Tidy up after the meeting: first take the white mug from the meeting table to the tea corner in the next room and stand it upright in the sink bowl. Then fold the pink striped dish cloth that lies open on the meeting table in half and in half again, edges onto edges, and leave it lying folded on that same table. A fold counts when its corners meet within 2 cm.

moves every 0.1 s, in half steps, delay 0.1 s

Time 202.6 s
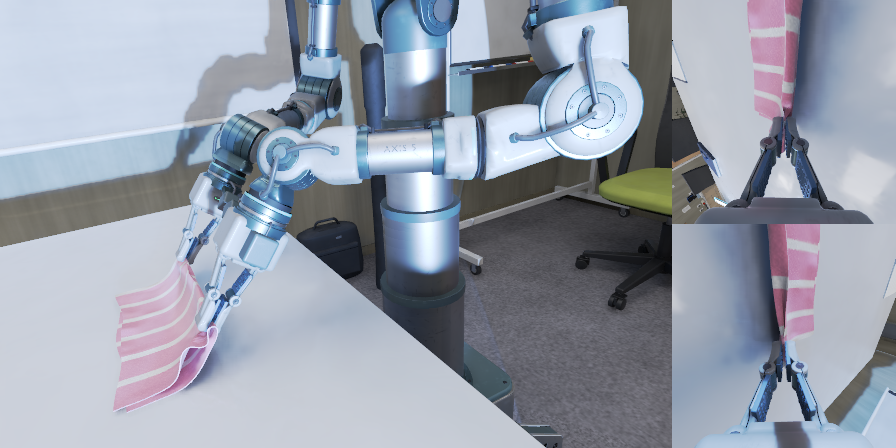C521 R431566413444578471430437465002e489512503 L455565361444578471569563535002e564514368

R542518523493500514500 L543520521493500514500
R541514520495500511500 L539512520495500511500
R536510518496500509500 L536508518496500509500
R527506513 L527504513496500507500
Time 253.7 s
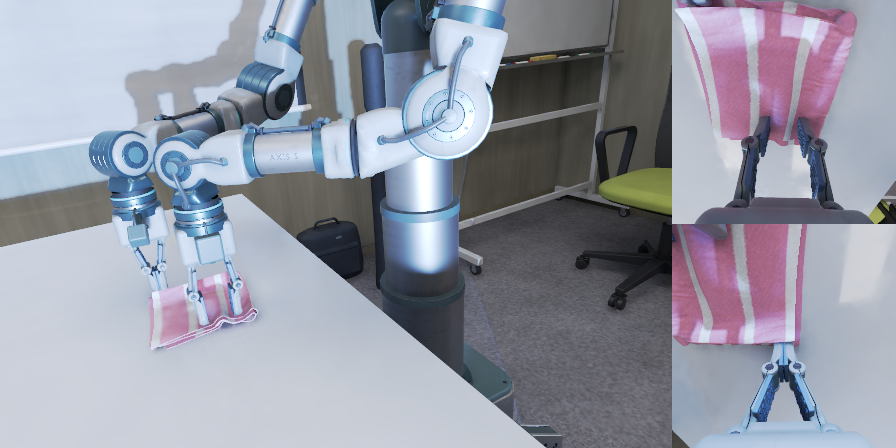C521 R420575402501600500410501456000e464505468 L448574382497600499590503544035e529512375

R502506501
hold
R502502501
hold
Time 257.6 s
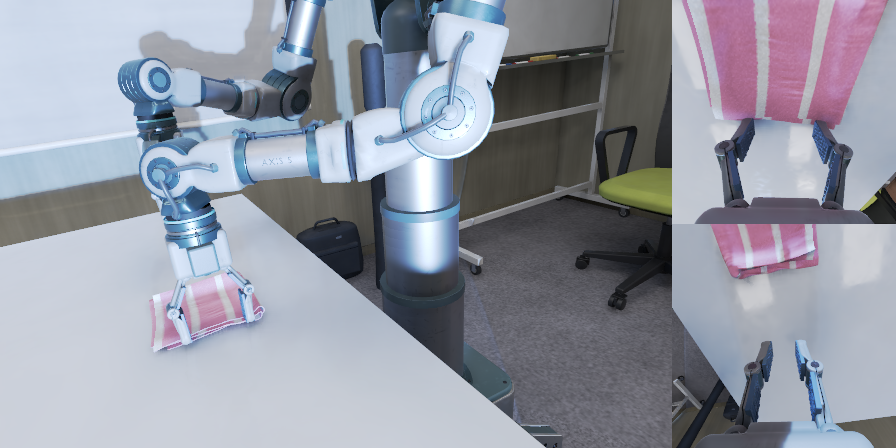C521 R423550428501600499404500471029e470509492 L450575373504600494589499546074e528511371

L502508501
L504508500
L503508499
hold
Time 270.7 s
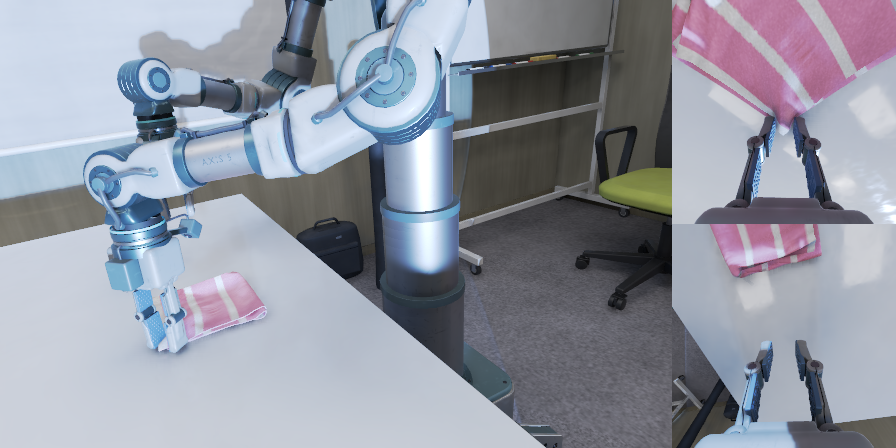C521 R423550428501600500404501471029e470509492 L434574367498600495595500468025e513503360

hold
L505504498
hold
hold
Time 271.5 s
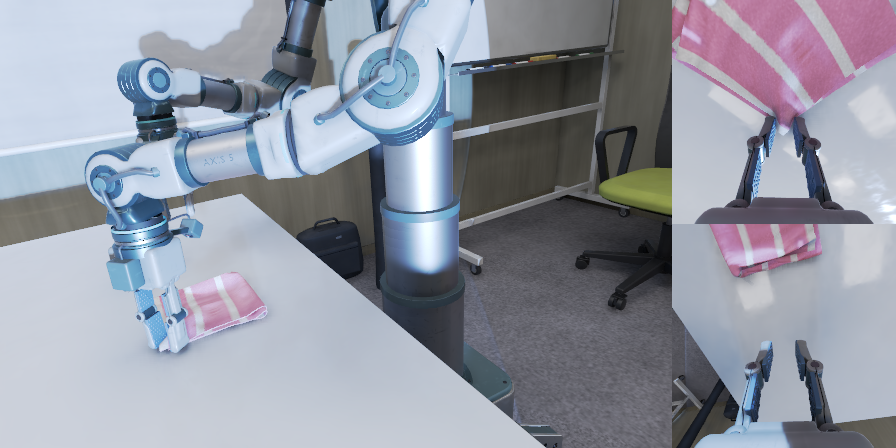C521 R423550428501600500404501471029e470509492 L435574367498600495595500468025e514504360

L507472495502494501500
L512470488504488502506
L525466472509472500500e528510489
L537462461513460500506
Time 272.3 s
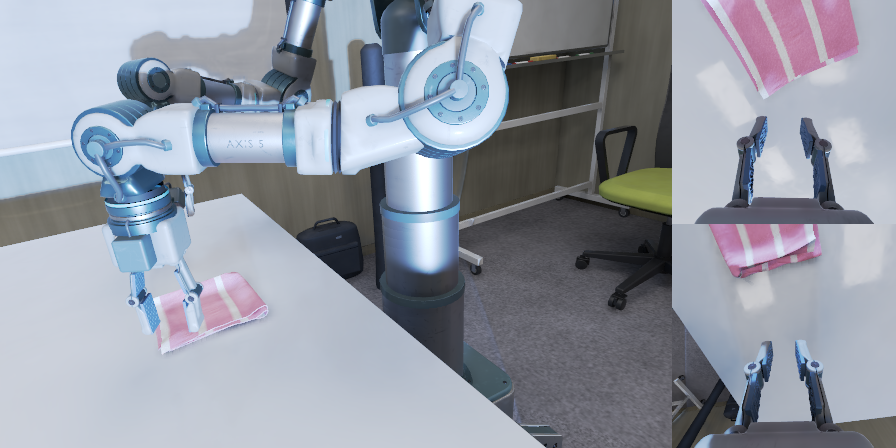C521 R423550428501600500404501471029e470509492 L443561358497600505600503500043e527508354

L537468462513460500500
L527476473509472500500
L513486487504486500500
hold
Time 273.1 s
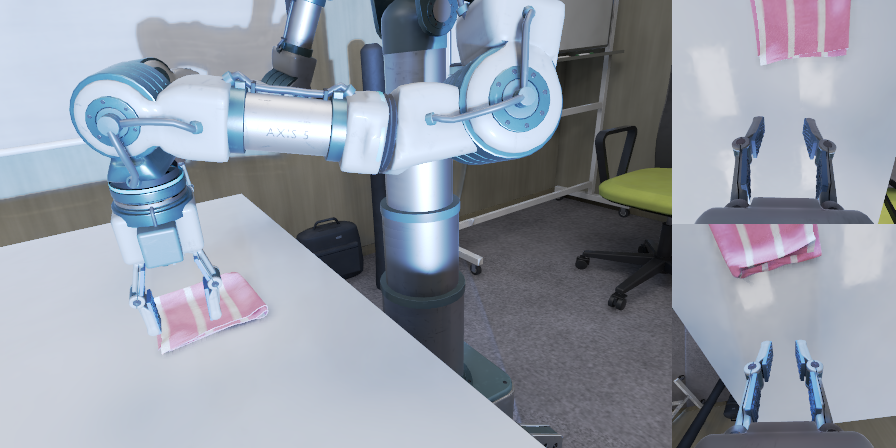C521 R423550428501600500404501471029e470509492 L452553348492599515593502536050e535509353

L497504501505498503500
L493514501512498504507
L486530502521496506500
L478540500528494512511
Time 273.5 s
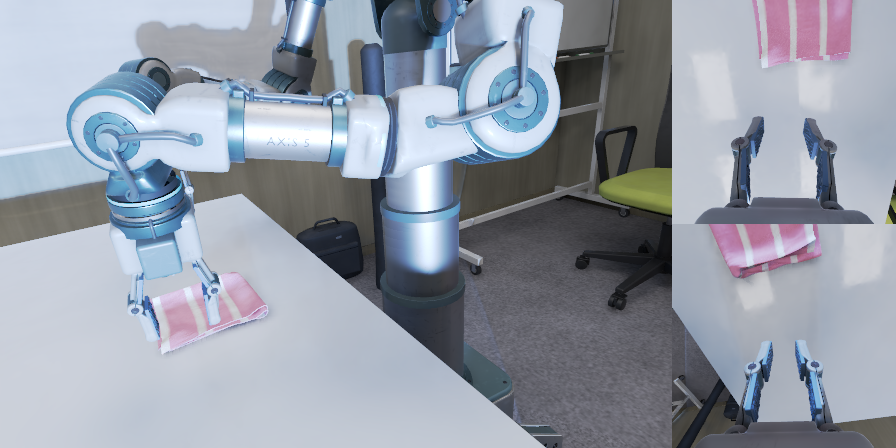C521 R423550428501600500404501471029e470509492 L451555348491598519593501537051e535509353

L476546499531494513500
L478546500530496512500
L482534500524496510500
L488520501514496507500
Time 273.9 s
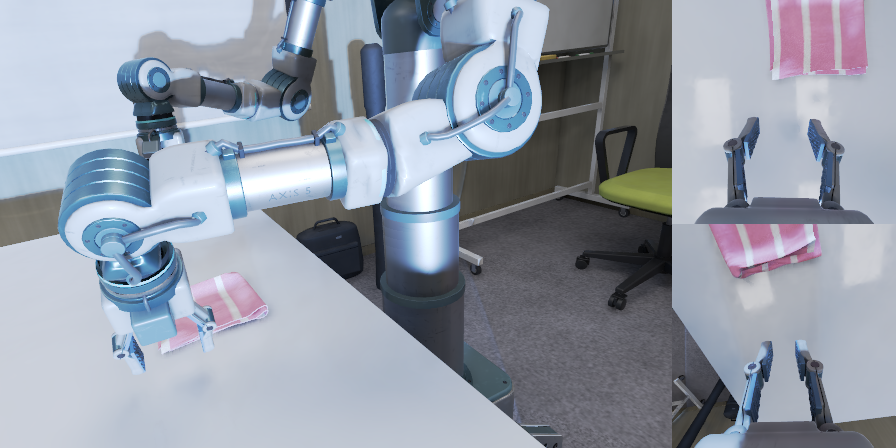C521 R423550428501600500404501471029e470509492 L445566348482589542591500541062e531508353

L496506500507498504500
L502498501502500501503
hold
L502498501
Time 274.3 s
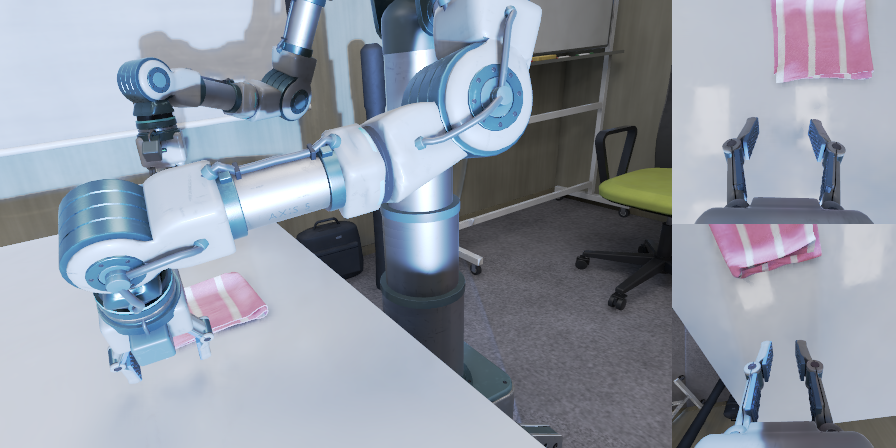C521 R423550428501600500404501471029e470509492 L444568348480586546591499542065e529508353

hold
hold
hold
L510486498496500500500
L521472495488500496500e516506504
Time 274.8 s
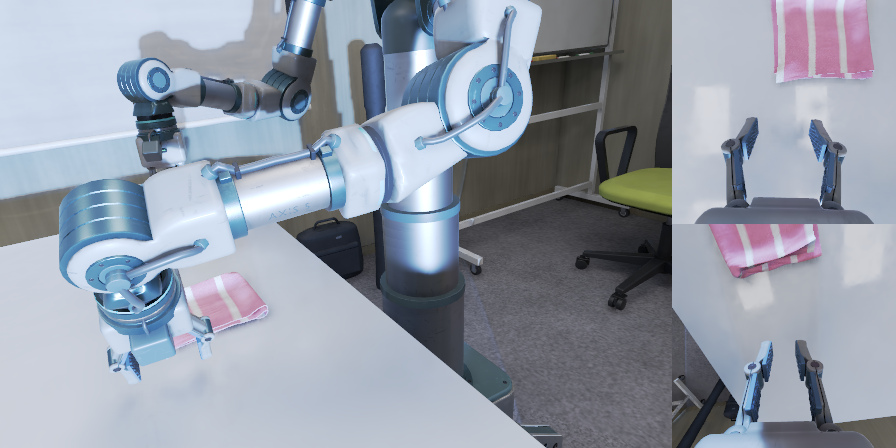C521 R423550428501600500404501471029e470509492 L444568348480587545591499542065e529508353

L536450491480500490500e529508501
L546432489473500487500e536506495
L551424487470500485500
L550428489471502486500
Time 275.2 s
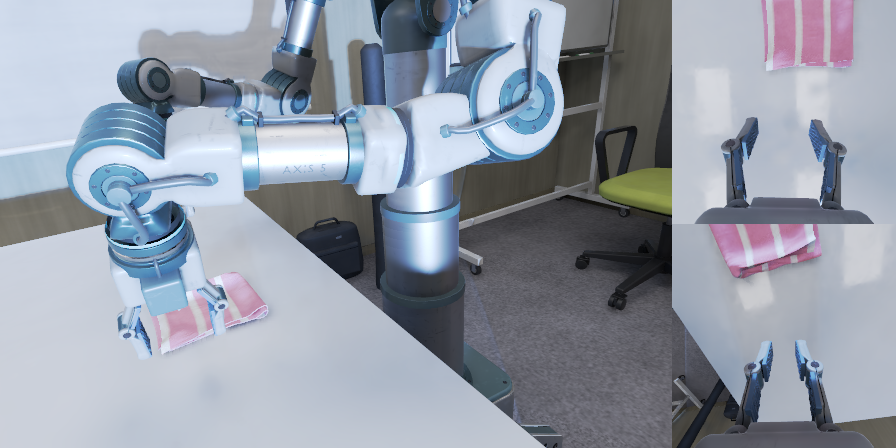C521 R423550428501600500404501471029e470509492 L452557346486594530591500542065e536510353

L540444491479502489500
L528462494486500493500
L514482498494500495500
hold
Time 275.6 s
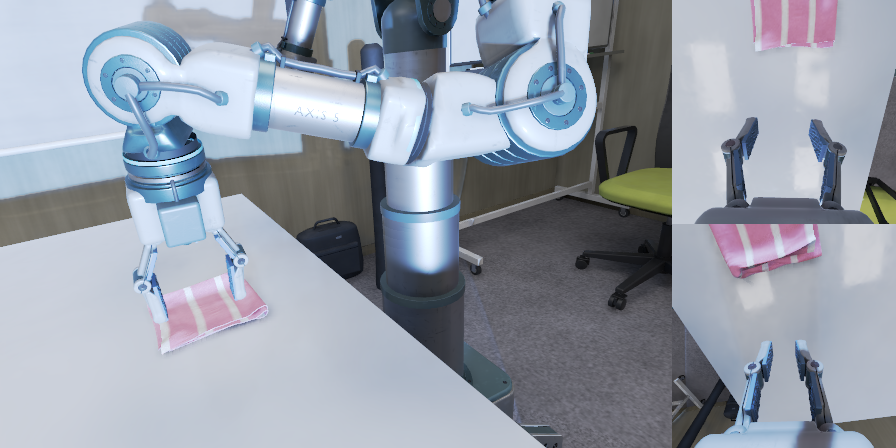C521 R423550428501600500404501471029e470509492 L459547344491598517591501542065e541509350

hold
hold
L502496501
hold
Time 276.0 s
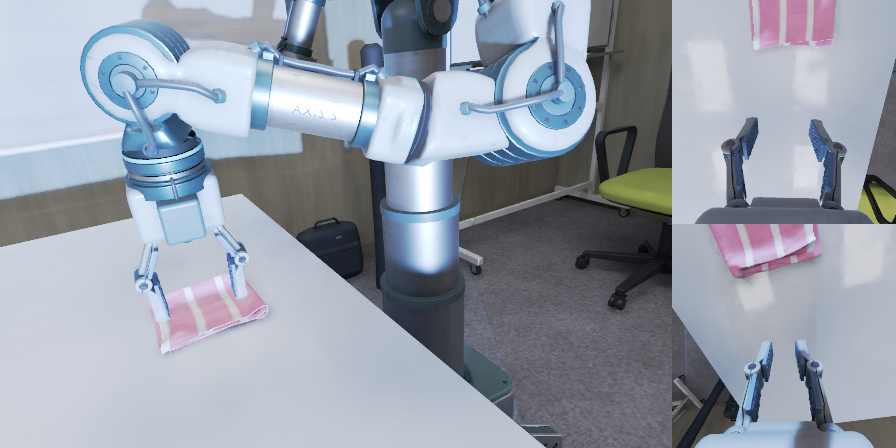C521 R423550428501600500404501471029e470509492 L460546344493598516591500542065e541509350

hold
hold
hold
hold
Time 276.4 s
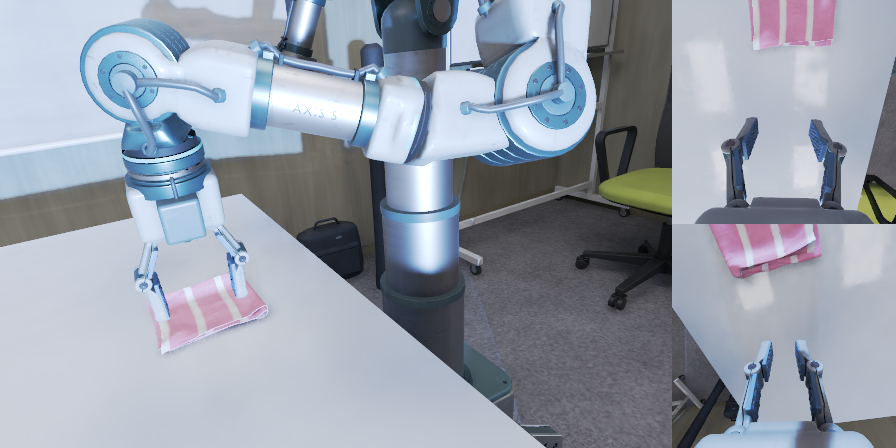C521 R423550428501600500404501471029e470509492 L460546344493598516591500542065e541509350

hold
hold
hold
hold
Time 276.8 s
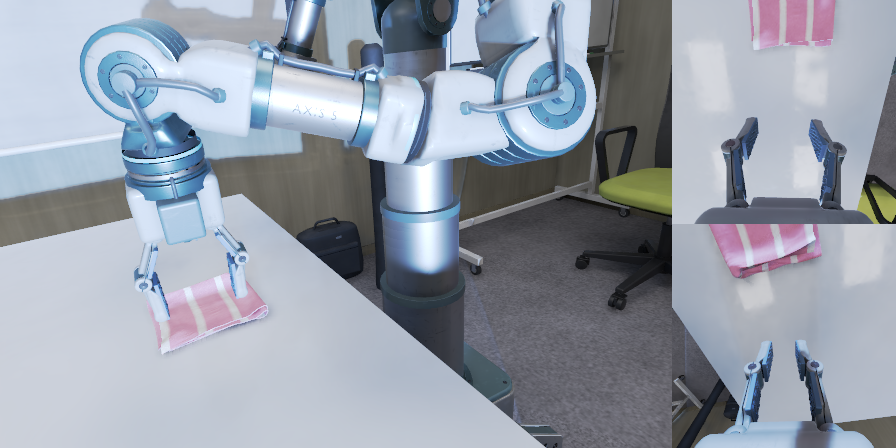C521 R423550428501600500404501471029e470509492 L460546344493598516591500542065e541509350

done
